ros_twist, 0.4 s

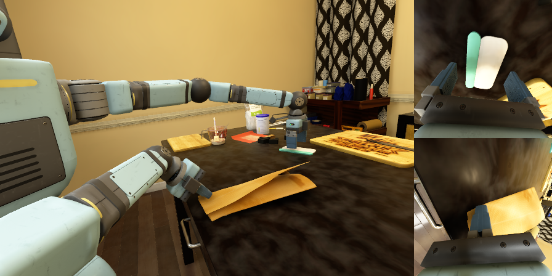R 364 368 16, 41 56 -72, 42 59 69, 0. L 564 827 39, 0 0 -100, 28 96 0, 94. Camera 645 -96 310, -47 85 -24, 88 46 -10

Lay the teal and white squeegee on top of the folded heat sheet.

right_twist: {linear: {x: 0.000, y: 0.000, z: 0.000}, angular: {x: 0.00, y: 0.00, z: 0.00}}
right_gripper: {position: 0.000}
left_twist: {linear: {x: 0.010, y: -0.001, z: -0.059}, angular: {x: 0.00, y: 0.00, z: 0.00}}
left_gripper: {position: 0.091}
